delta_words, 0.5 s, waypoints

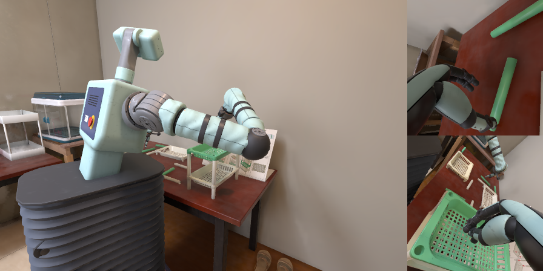R 56 221 869, 1 100 0, -64 1 77, 0, tips 13 46 101, 23 44 104, 4 38 100. L -444 446 1465, -24 97 -10, 36 0 -93, 58, tips 12 -4 105, 20 -75 105, 5 -74 105. Base. Camera 1109, 0 24 97, 100 -2 0

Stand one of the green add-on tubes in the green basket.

R right 0 tipaway 0t497493503i500501500m499504503 L right 1 down 1 tipaway 0 open 1t500500500m500500500 B500500500
